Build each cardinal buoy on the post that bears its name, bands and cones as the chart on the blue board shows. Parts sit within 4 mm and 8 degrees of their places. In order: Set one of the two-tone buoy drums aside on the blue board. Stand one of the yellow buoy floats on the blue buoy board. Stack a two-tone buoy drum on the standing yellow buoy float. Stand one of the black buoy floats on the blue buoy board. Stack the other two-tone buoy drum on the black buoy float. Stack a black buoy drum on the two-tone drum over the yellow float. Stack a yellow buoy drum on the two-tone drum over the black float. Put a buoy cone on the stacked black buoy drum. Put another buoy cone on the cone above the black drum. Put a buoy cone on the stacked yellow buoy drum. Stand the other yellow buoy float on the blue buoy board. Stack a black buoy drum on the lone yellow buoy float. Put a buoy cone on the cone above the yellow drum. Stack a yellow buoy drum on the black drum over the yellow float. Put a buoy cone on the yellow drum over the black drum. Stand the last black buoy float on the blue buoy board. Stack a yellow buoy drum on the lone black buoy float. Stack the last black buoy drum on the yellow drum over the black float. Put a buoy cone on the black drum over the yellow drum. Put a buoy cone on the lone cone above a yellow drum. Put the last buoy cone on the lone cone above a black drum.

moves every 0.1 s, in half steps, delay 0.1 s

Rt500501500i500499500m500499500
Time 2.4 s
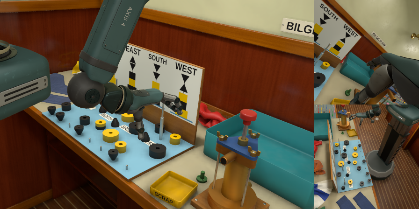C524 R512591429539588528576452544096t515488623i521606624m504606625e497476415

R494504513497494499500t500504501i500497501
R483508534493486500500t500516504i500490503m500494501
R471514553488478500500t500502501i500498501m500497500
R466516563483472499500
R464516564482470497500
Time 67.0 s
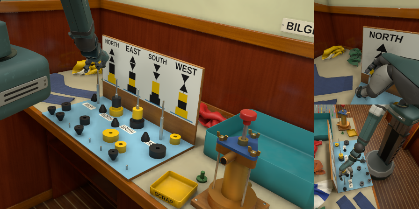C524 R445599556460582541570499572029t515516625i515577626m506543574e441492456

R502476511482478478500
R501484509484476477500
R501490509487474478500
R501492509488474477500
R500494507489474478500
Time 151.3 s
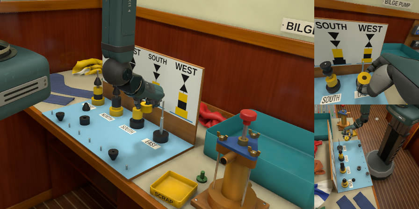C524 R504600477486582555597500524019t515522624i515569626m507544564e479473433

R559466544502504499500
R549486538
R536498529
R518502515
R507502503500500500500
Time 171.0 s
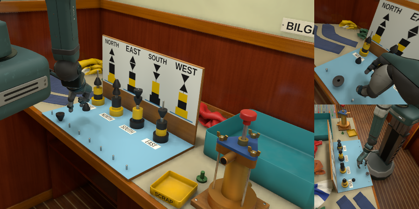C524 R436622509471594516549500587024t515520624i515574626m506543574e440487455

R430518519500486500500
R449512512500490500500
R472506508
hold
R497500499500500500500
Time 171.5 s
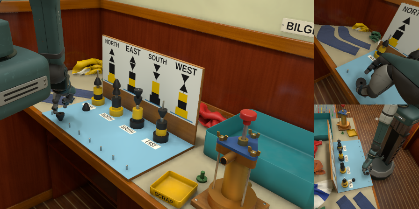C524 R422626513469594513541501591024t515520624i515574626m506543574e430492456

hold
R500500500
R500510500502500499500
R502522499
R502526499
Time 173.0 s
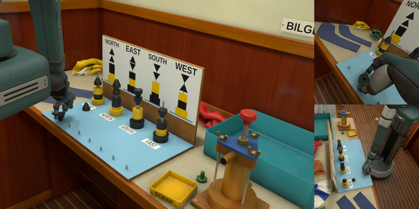C524 R422632512469594514541500591014t515525625i515565626m506544573e430498458

R500478500t501513497m500500497
R502456503m500500497
R511440519500502500500t501512497m500500497
R519432535500504500500
R528430553500506500500m500500497
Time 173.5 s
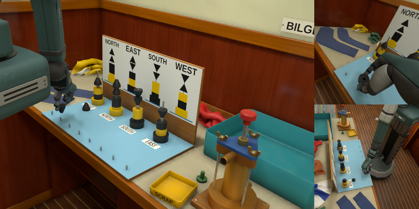C524 R424622515469594514542500591014t515526625i515565625m507544568e431491456

R533432562500506500500
R538434566500508500500
R539436568500508500500m500500497
R540438569500506500500
R540440569500506500500
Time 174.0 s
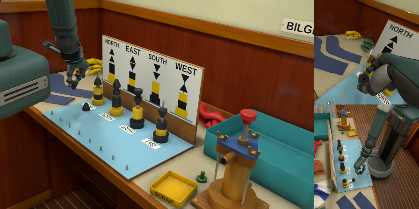C524 R433605532470594516547500588014t515526625i515565625m507544564e435480453

R544442572500506500500m500501499
R545448571500506500500
R550464568502506499500
R552478562502506499500
R544492550500506500500
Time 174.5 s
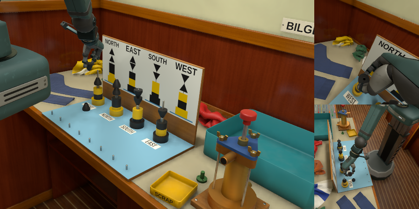C524 R444592550471594518552500586014t515526625i515565625m507545563e440480453

R534500533500506500500
R518502515
R508500505
hold
hold
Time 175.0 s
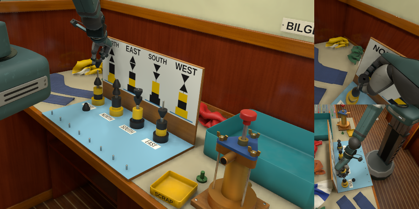C524 R450592557471594518554500584014t515526625i515565625m507545563e443486454

R500508500
R498514501
R497518499
R498518501502500499500
R500526500
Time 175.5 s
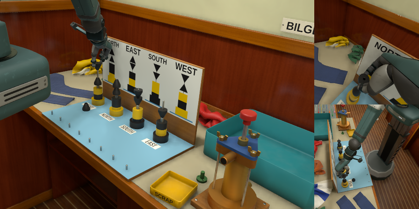C524 R450595557471594519554500584014t515526625i515565625m507545563e443488455

R500532500500500500500
R500532500
R499530498t500509498i501491498
R500518500t500503499i500497499
R500510500t500499500i500501500
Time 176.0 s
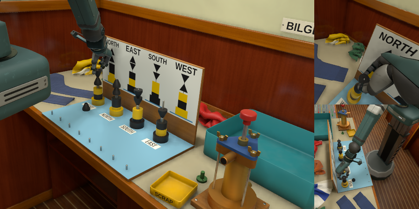C524 R450602557471594519554500584014t515526624i515566626m507545563e443494456

Rt500497500i500503500
Rt500495500i500505500
Rt501492500i501509500m500499505
R500500500t501496500i501506500m500498507
Ri500503500m500499509
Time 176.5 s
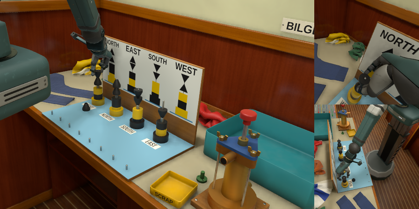C524 R450603557471594519554500584024t515519624i515573626m507544565e443496456

R500496500
R500476500m500501504
R498454497499498498500
R482446483497490495500
R468452470494482490500
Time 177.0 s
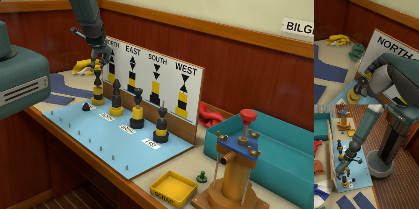C524 R449597556472594518553500585025t515519624i515574626m507544573e443491456

R462476464491476485500m500500501
R465502461491472482500
R472534454491472482500
R480558451492474484500
R487582459494480487500
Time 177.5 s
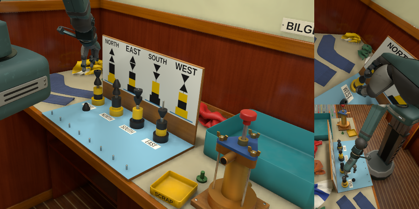C524 R442597545483598506532499595025t515519624i515574626m507544574e439481453

R493596474498488492500
R498602485
R500596493
R500576496500500500500
R501552497
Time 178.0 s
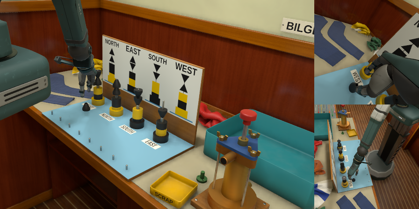C524 R441622540488599503525500597025t515519624i515574626m507544574e438497457

R500526500
hold
hold
hold
hold
R500520500
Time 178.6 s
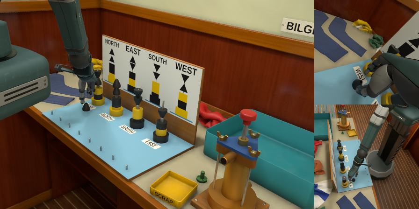C524 R440626539488599503525500597025t515519624i515574626m507544574e438503458

R502538499
R502544499
R501536502t500505500i500494500
R500524500
R499512498t500505500i500494500
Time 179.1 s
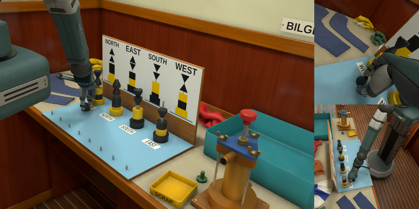C524 R441635540488599503525500597022t515521624i515572626m507544574e438511458

Rt500504500i500494500
Rt500504500i500494500
Rt500505500i500494500
Rt500503499i501496499
Rt500507498i501493497m500500497
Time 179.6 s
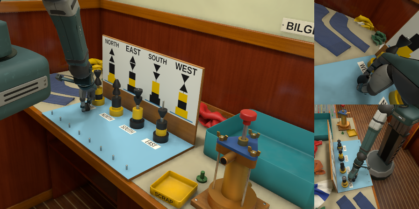C524 R440636540488599503525500597015t515524625i515566626m507544574e438512458

hold
Rt500509498i501492498m500500497
Rt500508499m500500497
R502498499
R505482497m500500497
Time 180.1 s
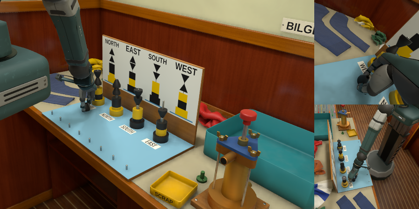C524 R440636539488599503525500597015t515525624i515565625m507544570e438512458

R512464488500502500500
R530452468500506500500m500500497
R547452446500510500500
R558452434500512500500m500500497
R565454430498514501500
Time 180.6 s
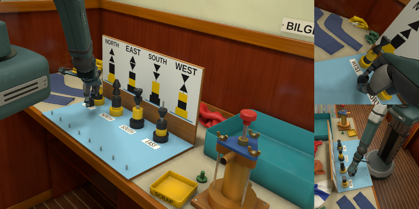C524 R448626531488599504530499595015t515525625i515565625m507544566e442500457

R566456427497514499500
R568458426497514499500
R568458426500516500500
R568458426500516500500
R568458426498516501500
